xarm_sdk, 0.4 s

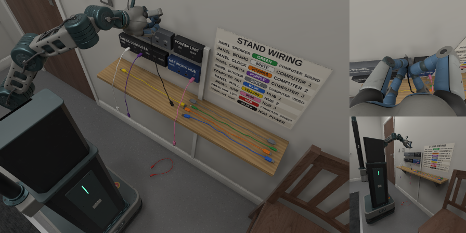R -120 -590 1180, -8 -88 -46, -68 38 -62, 8, tips 0 -13 158, 21 0 124, 0 13 160, -16 0 159. Base. Camera -701 50 1693, 36 -49 -80, -80 -60 0
arm.set_servo_cartesian([-120.0, -590.2, 1179.8, -126.6, -39.3, -159.7])
arm.set_gripper_position(41)
arm.move_thumb(0.0, -13.4, 157.9)
arm.move_index(20.7, 0.0, 124.4)
arm.move_middle(0.0, 13.4, 159.9)
arm.move_ring(-15.8, 0.0, 159.4)
base.move(0.0, 0.0, 0.0)

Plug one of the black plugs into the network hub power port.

arm.set_servo_cartesian([-85.1, -595.6, 1187.1, -125.5, -39.0, -154.2])
arm.set_gripper_position(0)
arm.move_thumb(0.0, -14.0, 158.1)
arm.move_index(20.8, 0.0, 124.5)
arm.move_middle(0.0, 6.2, 156.7)
arm.move_ring(-11.3, 0.0, 157.4)
